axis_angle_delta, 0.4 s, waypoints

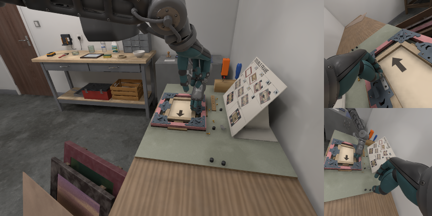R 382 -400 1193, 0 0 -100, 58 82 0, 25, tips 15 27 125, 24 67 126, 6 67 125, -10 40 66. L 389 -37 896, -5 6 -100, 9 99 5, 0, tips 15 -42 124, 23 -53 126, 6 -53 125, -10 -43 56. Base. Camera 399 -859 1392, -19 83 -52, 98 20 -5

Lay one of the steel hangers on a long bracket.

right gripper: 2.5; thumb: 0.0 0.0 0.0; index: 0.0 0.0 0.0; ring: 0.0 0.0 0.0
left position: 0.0 0.0 0.0; rotation: -0.99 0.08 0.14 0.1; gripper: 0.8; thumb: 0.0 0.8 0.0; index: 0.0 -0.8 0.1; middle: 0.0 -0.8 0.0; ring: 0.0 0.0 0.1
base: 0.0 0.0 0.0
